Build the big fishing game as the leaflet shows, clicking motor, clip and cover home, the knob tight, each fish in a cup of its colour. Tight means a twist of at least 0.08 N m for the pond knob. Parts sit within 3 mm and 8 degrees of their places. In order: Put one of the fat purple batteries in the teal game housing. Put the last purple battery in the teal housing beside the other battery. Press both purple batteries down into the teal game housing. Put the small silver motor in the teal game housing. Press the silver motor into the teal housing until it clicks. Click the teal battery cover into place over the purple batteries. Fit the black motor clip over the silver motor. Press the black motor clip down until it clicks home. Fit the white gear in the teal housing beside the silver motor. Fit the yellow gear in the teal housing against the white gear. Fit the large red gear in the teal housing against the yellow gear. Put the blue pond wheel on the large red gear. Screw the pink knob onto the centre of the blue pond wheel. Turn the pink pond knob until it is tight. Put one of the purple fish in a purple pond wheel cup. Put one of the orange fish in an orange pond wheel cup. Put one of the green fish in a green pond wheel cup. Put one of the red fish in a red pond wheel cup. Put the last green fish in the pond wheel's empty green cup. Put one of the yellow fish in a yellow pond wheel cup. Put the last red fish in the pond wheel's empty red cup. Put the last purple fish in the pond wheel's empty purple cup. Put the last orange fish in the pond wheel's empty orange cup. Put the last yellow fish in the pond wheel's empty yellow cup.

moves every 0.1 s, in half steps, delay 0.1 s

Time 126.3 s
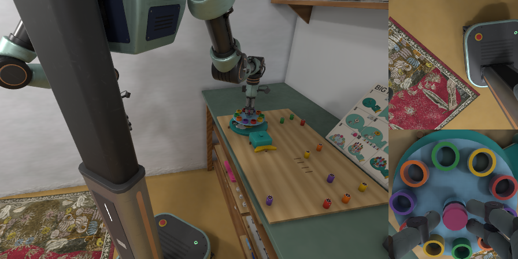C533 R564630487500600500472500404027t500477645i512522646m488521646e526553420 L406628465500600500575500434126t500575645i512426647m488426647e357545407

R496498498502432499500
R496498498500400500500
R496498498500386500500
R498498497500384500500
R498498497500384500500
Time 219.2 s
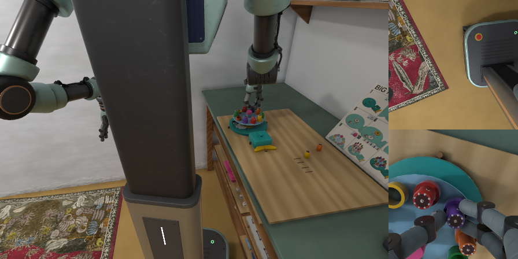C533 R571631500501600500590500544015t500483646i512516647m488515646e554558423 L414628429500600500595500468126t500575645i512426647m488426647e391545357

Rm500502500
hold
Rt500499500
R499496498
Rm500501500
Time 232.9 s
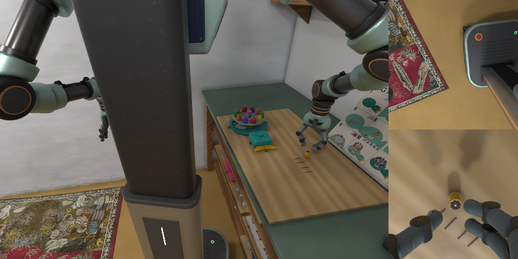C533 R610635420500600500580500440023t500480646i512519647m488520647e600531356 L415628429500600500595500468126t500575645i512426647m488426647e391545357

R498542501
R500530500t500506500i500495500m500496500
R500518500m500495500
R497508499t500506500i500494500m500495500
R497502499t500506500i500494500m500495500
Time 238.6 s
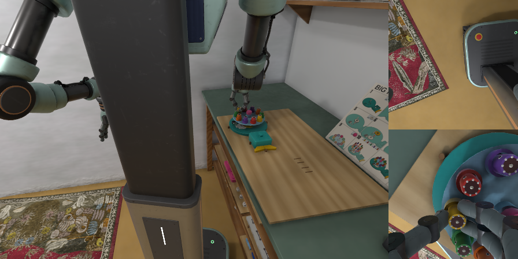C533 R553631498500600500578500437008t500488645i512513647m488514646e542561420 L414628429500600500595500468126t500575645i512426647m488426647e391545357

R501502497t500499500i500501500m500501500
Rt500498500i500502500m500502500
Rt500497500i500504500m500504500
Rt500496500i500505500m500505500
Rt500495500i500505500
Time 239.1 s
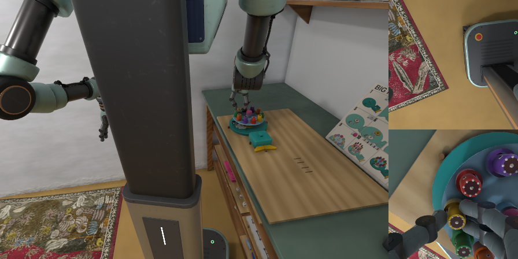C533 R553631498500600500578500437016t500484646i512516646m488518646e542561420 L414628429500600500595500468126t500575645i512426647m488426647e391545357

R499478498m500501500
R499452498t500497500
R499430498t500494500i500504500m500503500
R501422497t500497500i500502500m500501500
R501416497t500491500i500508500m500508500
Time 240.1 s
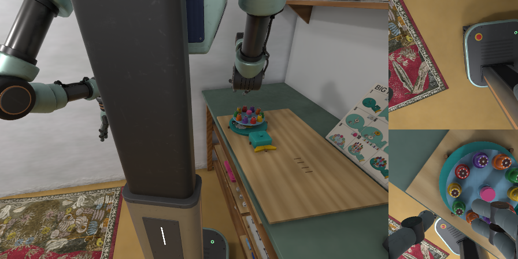C533 R553607498500600500578500437040t500471646i512528647m488528646e541561420 L414628429500600500595500468126t500575645i512426647m488426647e391545357

hold
hold
hold
hold
hold
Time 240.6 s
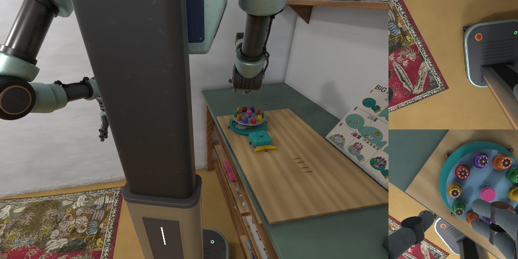C533 R553607498500600500578500437040t500471646i512528647m488528646e541561420 L414628429500600500595500468126t500575645i512426647m488426647e391545357

hold
hold
hold
hold
hold
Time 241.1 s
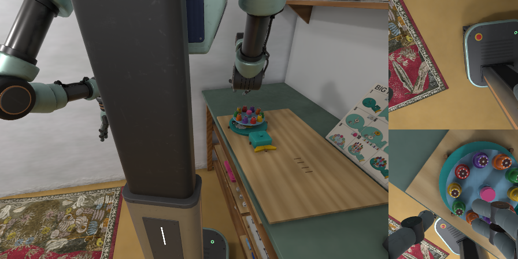C533 R553607498500600500578500437040t500471646i512528647m488528646e541561420 L414628429500600500595500468126t500575645i512426647m488426647e391545357

done
